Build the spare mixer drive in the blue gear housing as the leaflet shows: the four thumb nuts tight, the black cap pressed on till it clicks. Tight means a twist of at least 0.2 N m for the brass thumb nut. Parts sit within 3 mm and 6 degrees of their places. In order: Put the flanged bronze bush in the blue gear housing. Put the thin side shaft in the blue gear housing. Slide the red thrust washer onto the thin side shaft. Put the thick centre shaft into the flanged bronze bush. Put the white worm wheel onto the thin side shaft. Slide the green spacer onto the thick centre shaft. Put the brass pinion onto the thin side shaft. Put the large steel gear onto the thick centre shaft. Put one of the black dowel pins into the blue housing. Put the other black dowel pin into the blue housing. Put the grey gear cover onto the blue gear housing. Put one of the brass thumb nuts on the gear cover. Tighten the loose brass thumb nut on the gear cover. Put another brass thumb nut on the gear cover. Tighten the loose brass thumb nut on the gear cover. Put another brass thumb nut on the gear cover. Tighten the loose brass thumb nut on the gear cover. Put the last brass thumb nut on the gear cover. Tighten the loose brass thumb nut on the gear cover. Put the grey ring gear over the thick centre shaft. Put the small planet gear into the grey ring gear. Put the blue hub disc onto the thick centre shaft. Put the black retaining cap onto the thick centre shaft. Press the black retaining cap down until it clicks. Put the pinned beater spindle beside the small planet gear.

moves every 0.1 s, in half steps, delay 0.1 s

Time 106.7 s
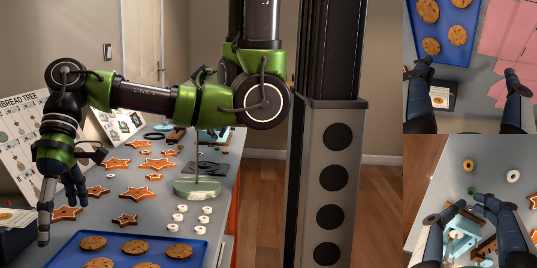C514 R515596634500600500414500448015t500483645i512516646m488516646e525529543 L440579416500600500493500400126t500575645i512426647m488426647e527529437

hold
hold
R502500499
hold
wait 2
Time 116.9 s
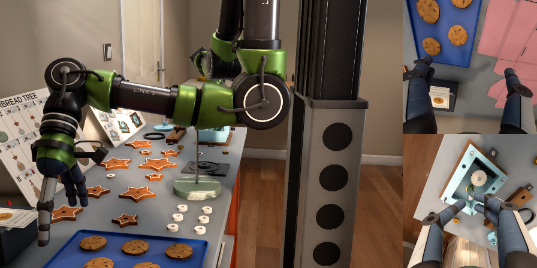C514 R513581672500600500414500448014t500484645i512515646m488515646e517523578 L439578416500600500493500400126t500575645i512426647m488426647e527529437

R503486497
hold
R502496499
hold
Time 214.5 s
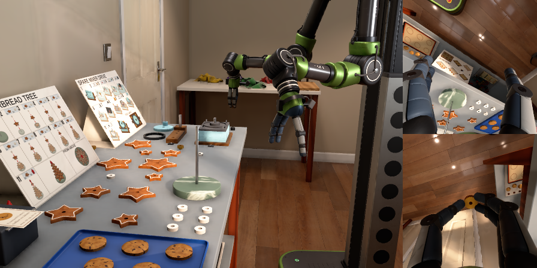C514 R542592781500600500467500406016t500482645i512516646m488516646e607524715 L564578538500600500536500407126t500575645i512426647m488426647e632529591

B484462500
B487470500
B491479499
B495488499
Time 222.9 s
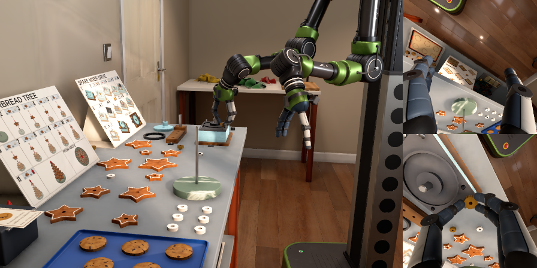C514 R521588654501600498578498437016t500483645i512516646m488516646e604517693 L571578555500600500535500407126t500575645i512426647m488426647e641529611

hold
hold
R504502502
R504504502
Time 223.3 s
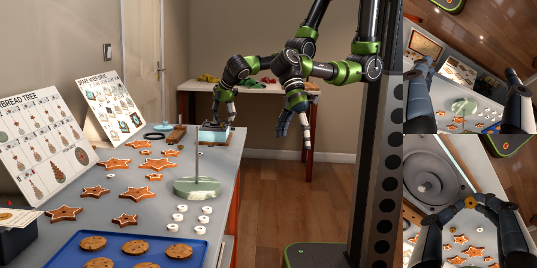C514 R521588654501600498578498437016t500483645i512516646m488516646e604517693 L571578555500600500535500407126t500575645i512426647m488426647e641529611

R503506503
R501504502
R503504503
hold
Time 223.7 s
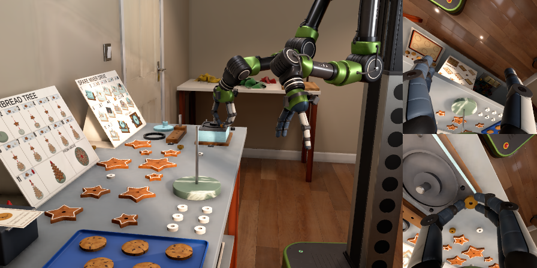C514 R521589654501600498578498437016t500483645i512516646m488516646e604517693 L571578555500600500535500407126t500575645i512426647m488426647e641529611

hold
R503498503500516500500
R503498503500536500500
R503500503500570500500
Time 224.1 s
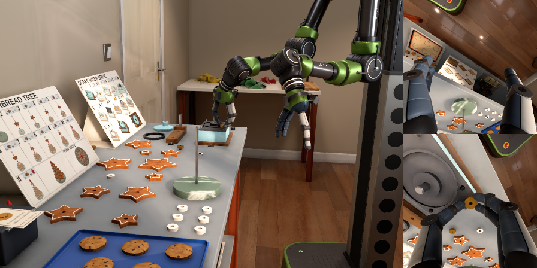C514 R521590653501600498577498436016t500483645i512516646m488516647e603517693 L571578555500600500536500407126t500575645i512426647m488426647e641529611

R504500502500600500500
R504498502500622500500
R504498502500632500500i500495499
R504498502502636499500m500493498
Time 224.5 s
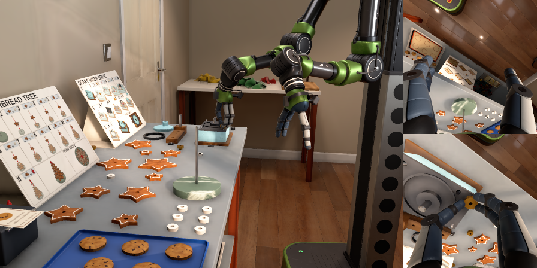C514 R521590654500600497539498408016t500483645i512515646m488516647e596511688 L571578555500600500535500407126t500575645i512426647m488426647e641529611

R504498502502630499500
R504498505502596499500
hold
hold
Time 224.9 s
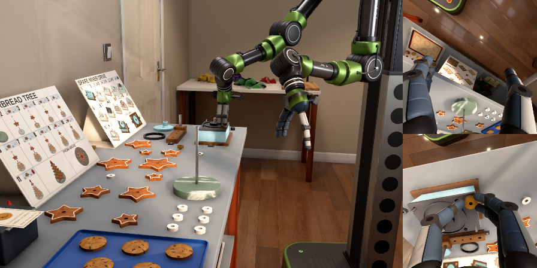C514 R521590653498600498470498404016t500483645i512515646m488516647e584500682 L571578555500600500535500407126t500575645i512426647m488426647e641529611

hold
R503498503500502500500
hold
hold
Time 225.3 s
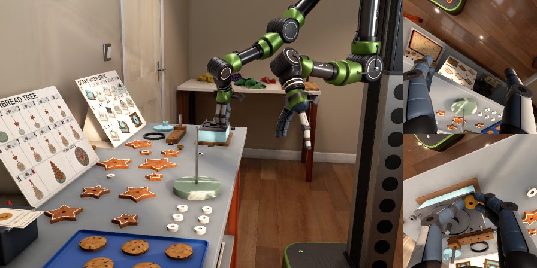C514 R522590654498600499461498408016t500483645i512516647m488516647e582498681 L571578555500600500536500407126t500575645i512426647m488426647e641529612

hold
R503498503502500499500t500504499i500497499m500496499
R501498504500496497500t500501500i500499500m500500501
R501498504496476498500t500498500i500501500m500502500
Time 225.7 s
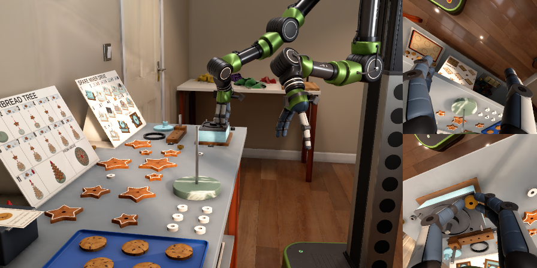C514 R522590654499600499461499408016t500483645i512516647m488516647e581497681 L571578555500600500535500407126t500575645i512426647m488426647e641529611

R501498507491450502500t500497500i500503500m500503500
R499496508483418502500
R501494510474388501500
R498494510468368496500t500500499
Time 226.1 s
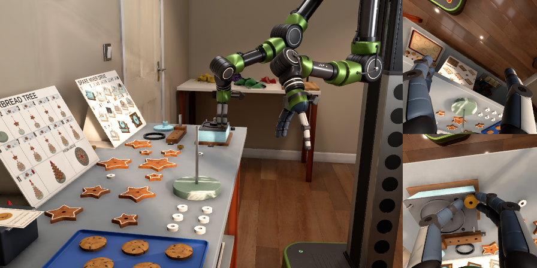C514 R521590654500600495483495402022t500480645i512519647m488519647e587503684 L571579555500600500535500407126t500575645i512426647m488426647e641529612

R496494511467358492500t500501500
R492494507471356488500
R490494504478354487500t500500501i500501500
R490496498486354491500t500499500m500500499
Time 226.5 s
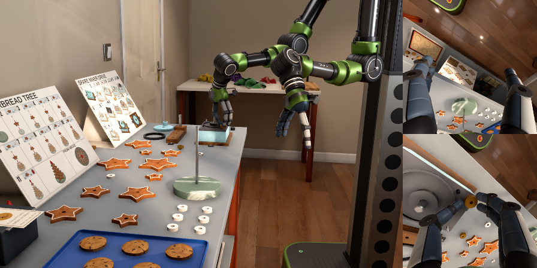C514 R521589654518597481561474425022t500480645i512519647m488520647e595513693 L571578555500600500535500407126t500575645i512426647m488426647e641529611

R492498494495354497500
R498498491497354500500t500499500
R501498492498356501500
R500498494500390503500
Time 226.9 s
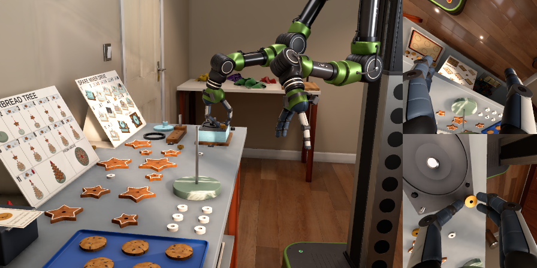C514 R520589653531595495594469484023t500479645i512520647m488520646e594512694 L571578555500600500535500407126t500575645i512426647m488426647e641529611

R499498498500434503500
hold
hold
hold
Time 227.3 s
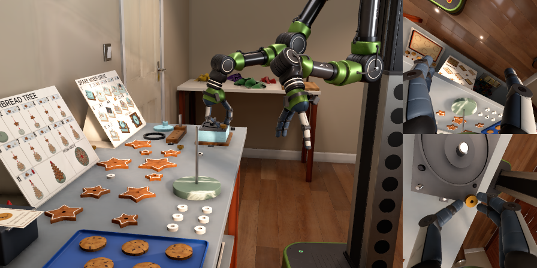C514 R519589653529595510591470530023t500479645i512520647m488520646e593512694 L571578555500600500535500407126t500575645i512426647m488426647e641529612

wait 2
Rt500505500i500494500m500496500
R504500502
Rt500505500i500494500m500496500
Rt500505500i500494500m500495500
